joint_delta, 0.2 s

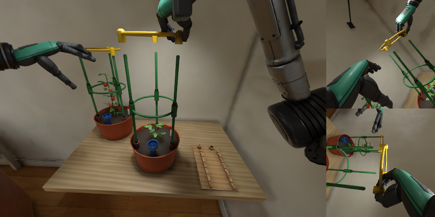R joints 103 19 -40 98 39 -99 -18, 570 -80 594, 69 -38 -61, 58 80 16, 16, tips 15 30 124, 24 60 125, 6 61 125, -10 43 56, -22 42 51. L joints 62 50 -9 98 98 -61 -22, 586 231 492, 48 -53 -70, -48 52 -71, 95, tips 15 9 124, 21 -101 126, 4 -102 125, -13 -103 122, -28 -101 104. Torso joints 202. Base. Head -4 19. Camera 174 -7 575, 87 -7 -49, -7 -100 1

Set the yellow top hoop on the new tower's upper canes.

R483505493513496498507485t502513497i499494498m500493497r500500500l500500500 L500500500500500500500499t500500500i500498500m500500500r500500500l500500500 B500500500 E500500
